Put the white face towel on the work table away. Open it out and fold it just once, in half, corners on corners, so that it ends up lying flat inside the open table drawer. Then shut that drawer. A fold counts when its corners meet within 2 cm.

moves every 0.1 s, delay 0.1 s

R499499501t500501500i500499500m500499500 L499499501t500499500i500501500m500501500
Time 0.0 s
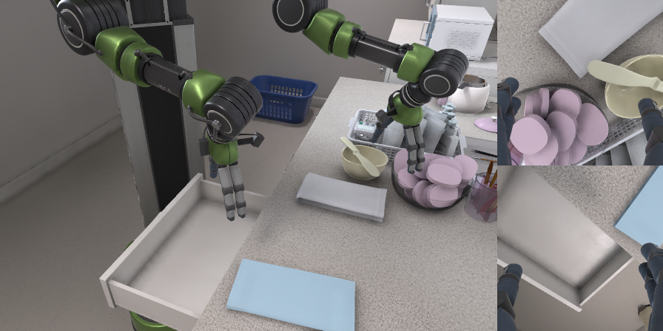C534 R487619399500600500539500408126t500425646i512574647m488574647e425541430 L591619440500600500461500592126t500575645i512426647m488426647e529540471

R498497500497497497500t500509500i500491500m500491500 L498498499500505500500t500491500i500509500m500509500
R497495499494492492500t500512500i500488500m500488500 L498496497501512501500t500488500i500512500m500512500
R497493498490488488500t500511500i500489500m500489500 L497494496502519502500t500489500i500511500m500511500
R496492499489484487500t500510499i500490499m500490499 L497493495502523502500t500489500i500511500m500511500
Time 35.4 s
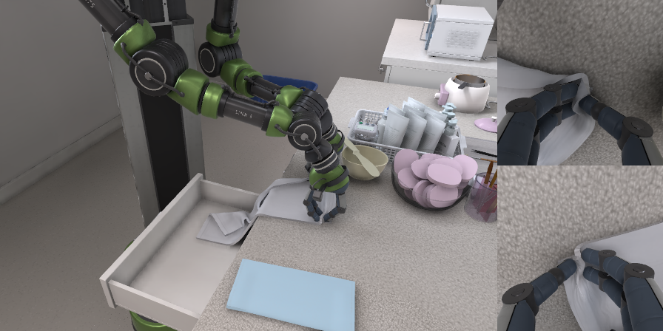C534 R546651417499600503409498541004t500488646i512509647m488509648e452566439 L552652455498600499595502530000t500506645i512490647m488491647e478582512

Rt500501499i500493499m500492499
Rt500503499i500497499m500497499
Rt500515494i500489495m500488494
Rt500525486i500482490m500481489
Rt500531480i500476486m500475485
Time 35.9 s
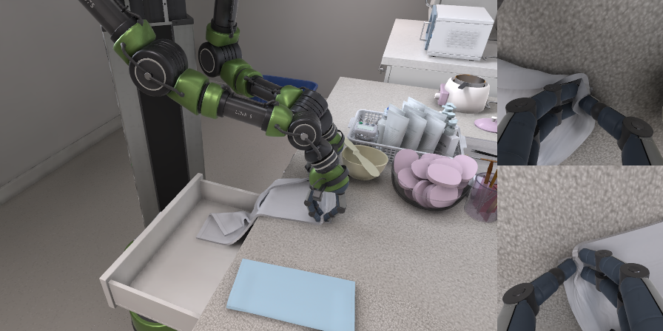C534 R546651417499600503409498541000t500490646i512506647m488506647e452566439 L552652455498600499595502530000t500506645i512490647m488491647e478582512

Rt500530481
Rt500529482
R498502500 L499501501
R498496500e500493500 L499496501e500493500
R498488500e500484500 L499487501e500485500
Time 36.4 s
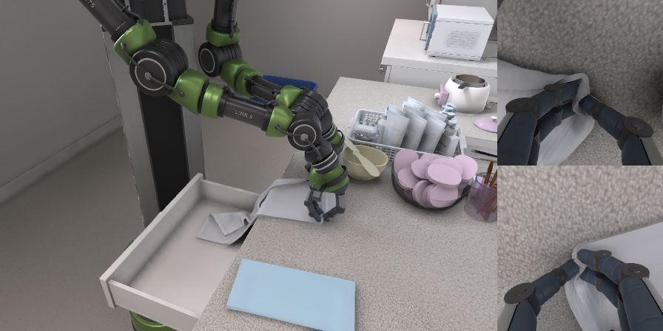C534 R546652417499600503409498541000t500491645i512505646m488506647e451565439 L552651455498600499595502530000t500506645i512490647m488491647e478582512

R498477500e499477500 L499477501e499476500
R498467500i500478488e498474500 L499467501e499472501
R498464500e497473500 L498464501e499470501
R498466500e499472500 L498466501e500471500
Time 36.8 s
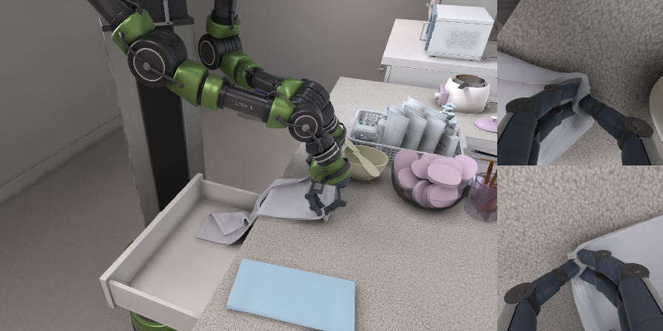C534 R546643417498600503409497541000t500491645i512505646m488506647e451558439 L552643455498600499595502530000t500506645i512490647m488491647e478574513

R499469500e501471500 L499470501e500471500
R499471500e502470500 L499472501e500472499
R499476500e504468499 L500477501e501471499
Re504475499 L499485501e501479499
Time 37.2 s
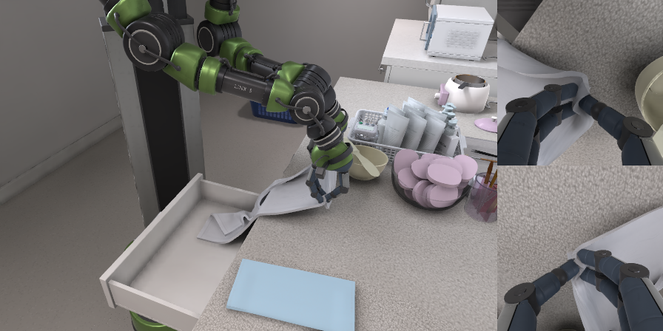C534 R546634417498600503409497541000t500491645i512505646m488506647e451549439 L552634455498600499595502530000t500506645i512490647m488491647e478565513

R499492500 L499492501
hold
hold
hold
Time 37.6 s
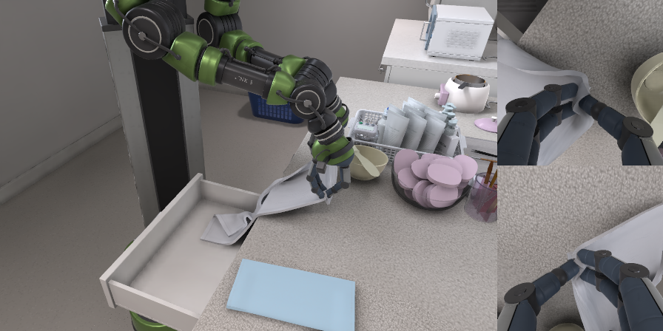C534 R546633417498600503409497541000t500491645i512505646m488506647e452546439 L552633455498600499595502530000t500506645i512490647m488491647e478562513

hold
R497496499502500499500 L498496500501501500500
R494493498503500499500 L496493499502502501500
R490489497504500498500 L495488497502504501500
R487485495504501498500 L493484496502506501500
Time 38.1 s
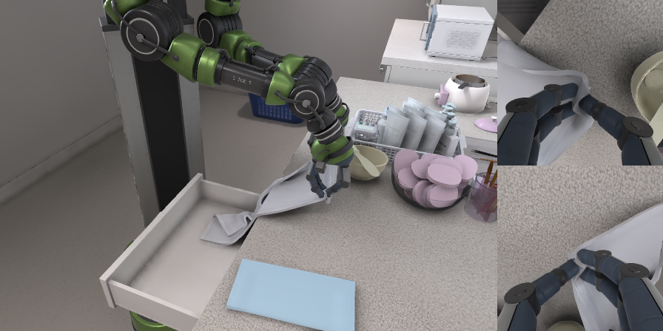C534 R545631417499600505409497541000t500491645i512505646m488506647e449547438 L552631455497600501596503528000t500506645i512490647m488491647e478562513

R484480494503503497500 L491479494502509500500
R480475493502505498500 L489474493501511500500
R475470493502507498500 L487469491501514499500
R470466492501509498500 L484464490501516499500
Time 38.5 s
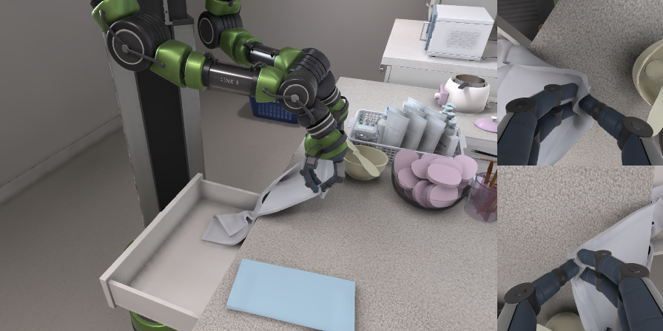C534 R540625415502600508410498544000t500491645i512505646m488506647e440553439 L549624453497600503598502518000t500506645i512490647m488491647e478562515

R464462491501511498500 L481460488501519499500
R460459491500513498500 L478456487501522499500
R455457492500515498500 L476455486501523498500
R452456493500516498500 L475454485501524498500
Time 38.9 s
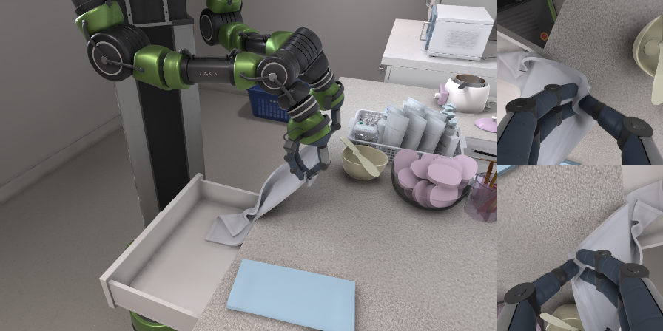C534 R529613412506599508417500555000t500491645i512505646m488506647e428559441 L543611448499600504600501496000t500506645i512490647m488492647e479561519

R449457494500518498500 L474455485502524499500
R447458497500520498500 L473456484503524499500
R445460499500521498500 L471459485504524499500
R443461502499522498500 L470461485504524500500
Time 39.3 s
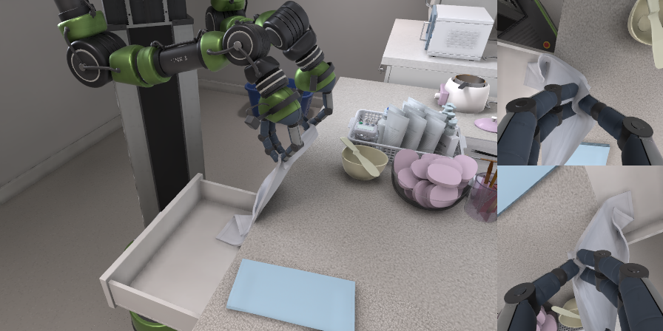C534 R514600410510599507429502570000t500491645i512505646m488506647e415563444 L535598443502600506596500471000t500506645i512490647m488492647e484561522

R442463505499523498500 L469463485505524500500
R442466508499523498500 L469465485505524501500
R443469512499524498500 L468468486506523501500
R444471515498523498500 L468471487506523501500
